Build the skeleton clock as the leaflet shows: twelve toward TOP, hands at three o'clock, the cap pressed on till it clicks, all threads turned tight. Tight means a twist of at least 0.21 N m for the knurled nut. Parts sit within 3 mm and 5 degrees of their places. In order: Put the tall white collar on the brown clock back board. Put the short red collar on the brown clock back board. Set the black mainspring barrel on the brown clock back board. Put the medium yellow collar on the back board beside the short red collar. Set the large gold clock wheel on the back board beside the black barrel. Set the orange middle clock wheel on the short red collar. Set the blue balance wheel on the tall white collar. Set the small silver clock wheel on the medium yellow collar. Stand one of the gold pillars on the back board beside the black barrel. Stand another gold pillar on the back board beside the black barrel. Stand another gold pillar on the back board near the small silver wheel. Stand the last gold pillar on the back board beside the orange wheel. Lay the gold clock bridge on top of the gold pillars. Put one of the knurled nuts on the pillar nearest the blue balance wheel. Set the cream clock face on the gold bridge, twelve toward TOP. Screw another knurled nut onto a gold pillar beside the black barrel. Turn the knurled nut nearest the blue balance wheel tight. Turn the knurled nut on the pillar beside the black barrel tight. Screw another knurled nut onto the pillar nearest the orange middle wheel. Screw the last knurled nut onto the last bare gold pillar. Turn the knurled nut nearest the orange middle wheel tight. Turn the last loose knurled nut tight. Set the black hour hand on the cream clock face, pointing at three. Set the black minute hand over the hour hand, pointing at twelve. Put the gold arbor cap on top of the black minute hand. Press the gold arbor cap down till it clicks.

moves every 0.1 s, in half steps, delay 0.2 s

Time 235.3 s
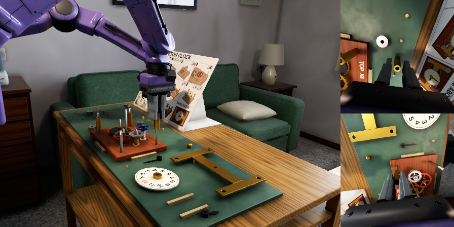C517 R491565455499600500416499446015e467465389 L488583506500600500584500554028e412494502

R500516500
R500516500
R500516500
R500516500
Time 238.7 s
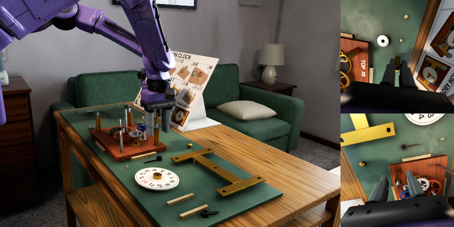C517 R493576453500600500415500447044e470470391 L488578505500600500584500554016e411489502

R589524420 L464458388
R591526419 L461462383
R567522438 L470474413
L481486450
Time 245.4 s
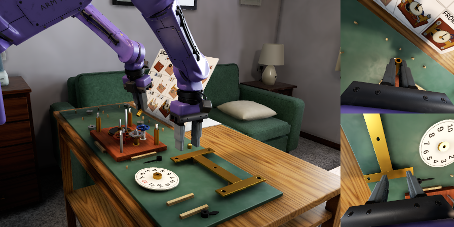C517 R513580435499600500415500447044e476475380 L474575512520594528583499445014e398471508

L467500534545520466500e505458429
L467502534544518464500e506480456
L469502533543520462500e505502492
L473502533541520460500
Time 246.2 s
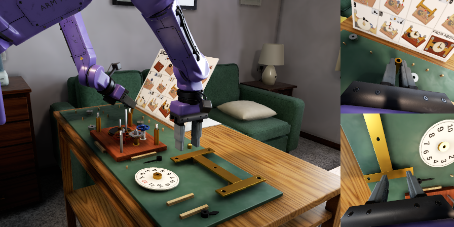C517 R513580435500600500415500447044e476475380 L464575524560555558569501428014e401469501

L491542508513508483500
L495540503
L498528501
hold
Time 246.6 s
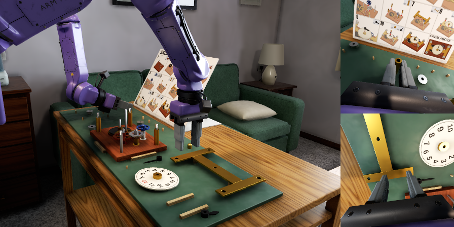C517 R513580435500600500415500447044e476475380 L462579526571538559564500423014e405479504

hold
hold
hold
hold
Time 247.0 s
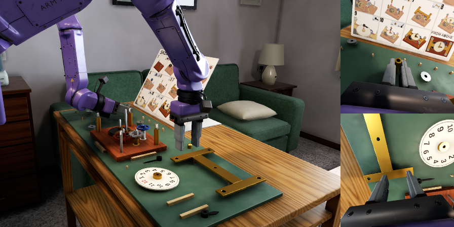C517 R513580435500600500415500447044e476475380 L462582526571538559564500423014e406480504

L500504500
hold
L500506500
L500506500
L500508500
L500508500
L500502500
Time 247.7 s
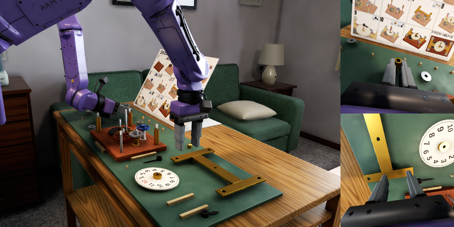C517 R513580435500600500415500447044e476475380 L462582526571538559564500423014e406481504

hold
hold
hold
hold
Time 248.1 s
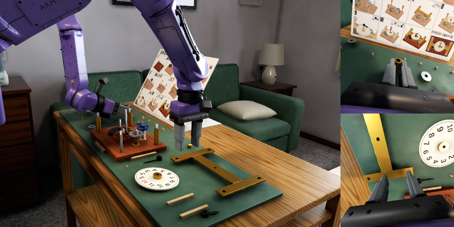C517 R513580435500600500415500447044e476475380 L462582526571538559564500423014e406481504

hold
L500502500500500500514
hold
L499502498
L490494492
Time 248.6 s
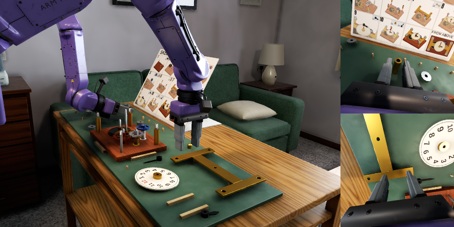C517 R513580435500600500415500447044e476475380 L462582526571538559564500423028e406481504

L477480481
L474470481494494506500
L479466485486486516500
L490474495477478528500
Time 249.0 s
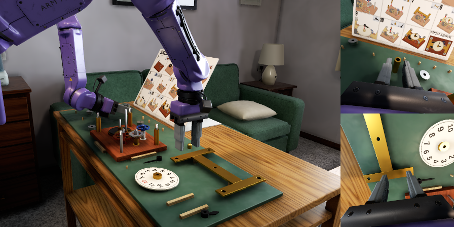C517 R513580435500600500415500447044e476475380 L459580524571539559564499423028e405478504

L497486499466472537500
L504496502459470540500
L507502503454468540500e466448479
L508502502450466538500
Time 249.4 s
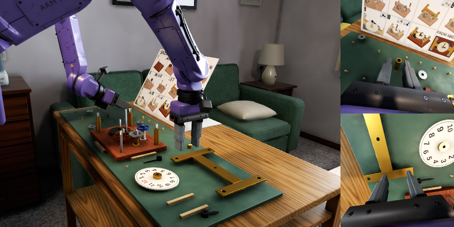C517 R513580435500600500415500447044e476475380 L458576524553559560575501433028e399467500

L510500501448466534500e475478508
L512500500446468531500e472498546
L512502500445468529500e465522585
L508504502442468528500
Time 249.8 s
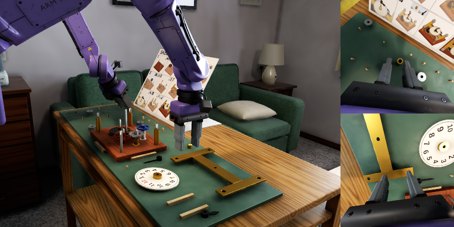C517 R513580435500600500415500447044e476475380 L459576525531580551585501447028e397463498

L505504504441468527500
L503504505444468523500
L502504503446470519500
L504502502456476516500
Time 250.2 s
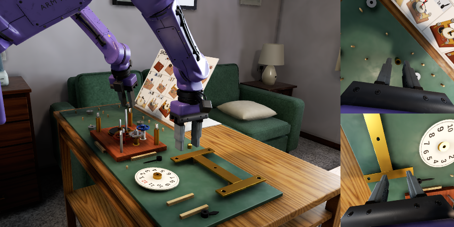C517 R513580435500600500415500447044e476475380 L461576525511596527593500464028e392468512

L503502501466482509500
L503502501478488506500
hold
hold
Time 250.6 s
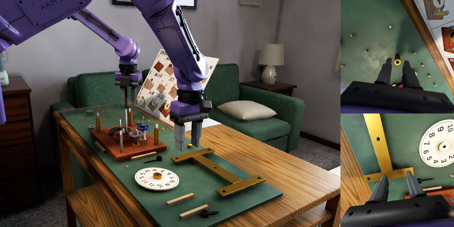C517 R513580435500600500415500447044e476475380 L461576526501600504597500477028e390477521

hold
hold
R512506488 L498508501
R528510476 L498514501
R548514456 L498522501
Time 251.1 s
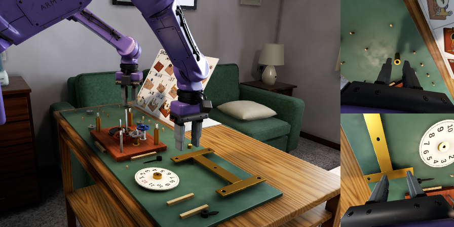C517 R513580435500600500415500447044e476475380 L461576526500600500598500478028e390479523

R563518445 L500526500
R568520439 L502530499
R568522439 L500530500
R557518448 L500526500
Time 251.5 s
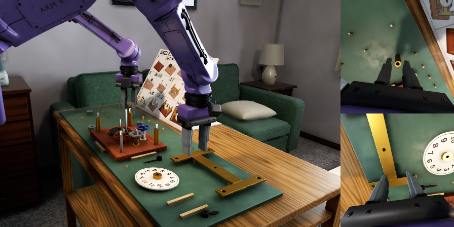C517 R521582428499600500415499447044e479479375 L461579526500600500598501478028e391481523

R543514459499500498500 L500518500
R525508475
hold
hold
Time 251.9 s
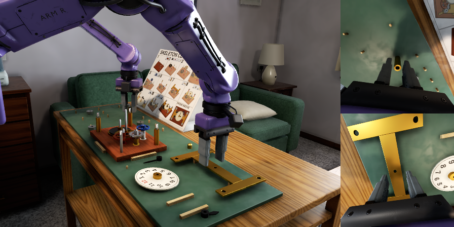C517 R530584420500600500415500447044e481483372 L461583526499600500598501478028e392483523

hold
hold
L500502500500500500472
hold
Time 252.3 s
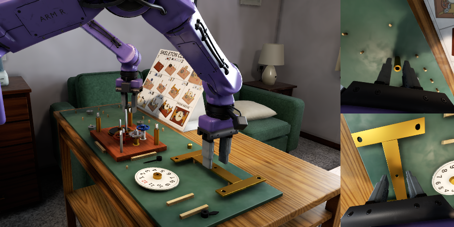C517 R531584419500600500415500447044e481483372 L461583526500600501598501478028e392483523

hold
hold
Le488506512
Le481522526
Le472538538
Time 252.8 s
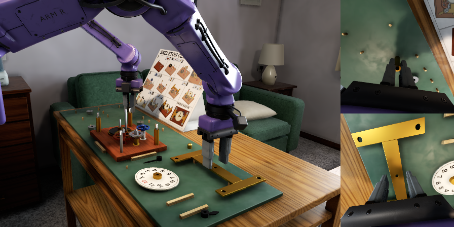C517 R531584420500600500415500447044e481483372 L461583526500600501598501478014e391483523

Le470548542
Le468554540
Le471556537
R500504500 L501498497e474550530
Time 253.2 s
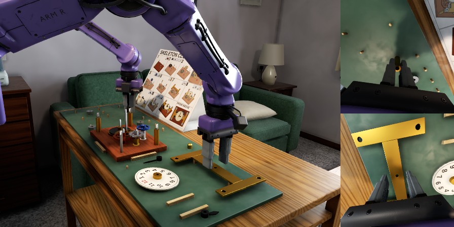C517 R531584420500600500415500447044e481483372 L461583526499600500598501478014e388488528

R502508499 L500482488500498500500e478522518
R502514499 L501462471499492498500e487492506
R502522499 L503440447499486498500e494464494
R500524500 L506428421499480498500
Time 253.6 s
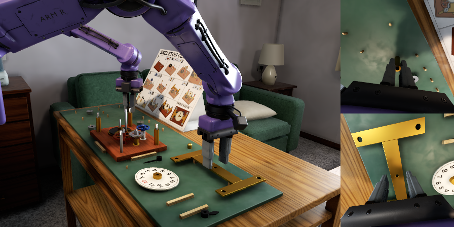C517 R531585420500600500415500447044e481483372 L461582525500600500598501479014e384496533

R499524498 L506420403500476500500
R499518498 L504418392500474500500
L504418385500472500500
L504424380498470501500e523436453
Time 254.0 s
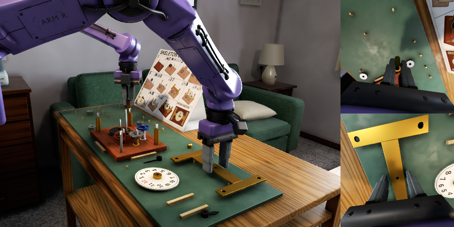C517 R531588420500600500415500447044e482485373 L462570513501600500600499490014e385487529

L504438373498466501500e530444446
L506450368498466501500e535448439
L507460362498464501500e540450431
L509468361500464500500e542454423
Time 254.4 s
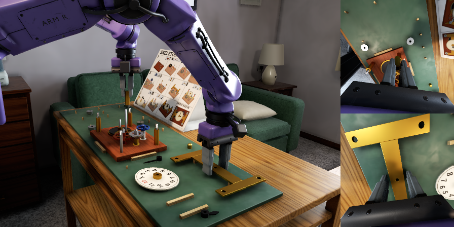C517 R531589419500600500415500447044e482486373 L463557493501600500600499508014e389477521

R500502500 L508478359500464500500e543460417
L507492358500464500500e544468412
L507510358498464501500e547478408
L507526362500464500500e549490407
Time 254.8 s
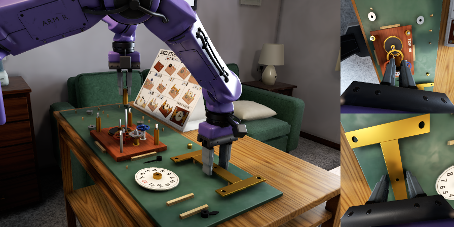C517 R531589419500600500415500447044e482486373 L465552470500600501596500528014e397470508

L507536374500466500500e544498412
L506538391499472498500e537506423
L504536418499478498500e530514446
L502530445497486499500
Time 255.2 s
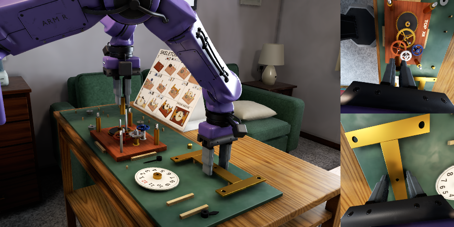C517 R531589419500600500415500447044e482486373 L466556448500600501589500546014e405470493

L501520471
hold
hold
hold
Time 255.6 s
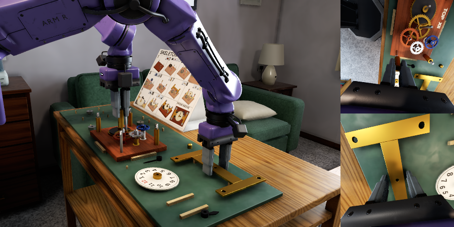C517 R531589419500600500415500447044e482486373 L467560439500600500585500553014e408472489

hold
L500504500
L500506500
L500508500
L500510500
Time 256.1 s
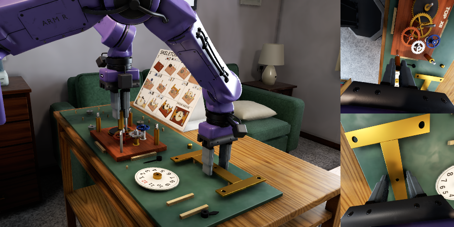C517 R531589419500600500415500447044e482486373 L467560439500600500585500553014e408472489

L500510500
L500510500
L498510501
L498510501
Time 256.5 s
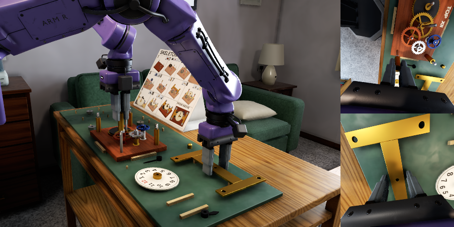C517 R531589419500600500415500447044e482486373 L467562439500600500585500553014e409473489

L498512501
L500512500
L500514500
L500514500502498499500
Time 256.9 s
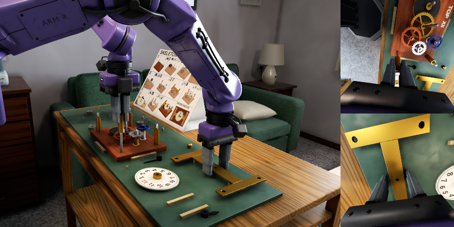C517 R531589419500600500415500447044e482486373 L467563439500600500585500553014e409474489

L500512500502488499500
L501508497500472500500
L502504499500460500500
L503502501500454500500
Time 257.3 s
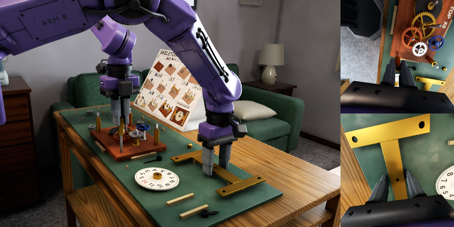C517 R531589419500600500415500447044e482486373 L467565439500600500581500558014e409474487

L500502504500474500500
L498502504500504500500
L497502502500530500500e500508519
L496504498500544500500
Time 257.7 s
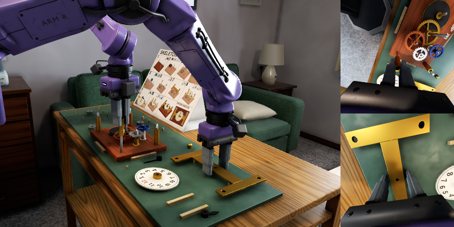C517 R531589419500600500415500447044e482486373 L467565439500600500571500571014e409472485

L498504497500538500500
L499506498
L500506500
L500510500
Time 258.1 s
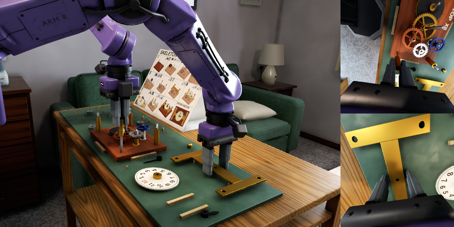C517 R531589419500600500415500447044e482486373 L466565439500600500584500555014e410474488

L500514500
L500516500
L500518500
L500516500
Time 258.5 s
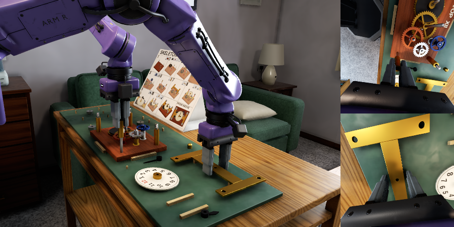C517 R531589419500600500415500447044e482486373 L467567439500600500584500554014e410475488

L500516500
L500516500
L500516500
L500516500
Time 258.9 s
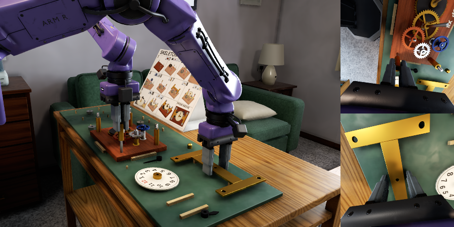C517 R531589419500600500415500447044e482486373 L467569439500600500584500554014e411476487

L500516500
L500516500
L500516500
L500516500
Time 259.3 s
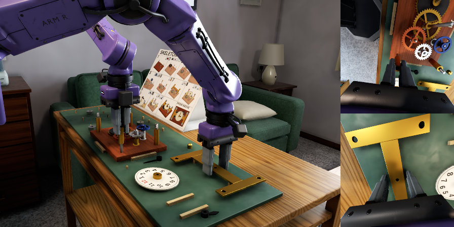C517 R531589419500600500415500447044e482486373 L467572439500600500584500554014e411477487

L500516500
L500516500
L500516500
L500516500
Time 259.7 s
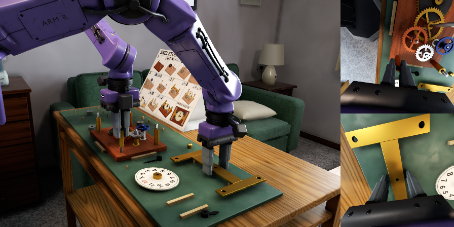C517 R531589419500600500415500447044e482486373 L467574439500600500584500554014e412478487

L500518500
L500518500
L500516500
L499516498
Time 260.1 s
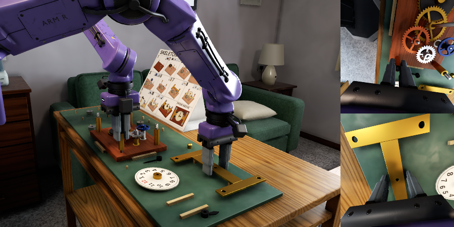C517 R531589419500600500415500447044e482486373 L467576439500600500584500554014e413479486

L499512498
hold
L500504500
hold
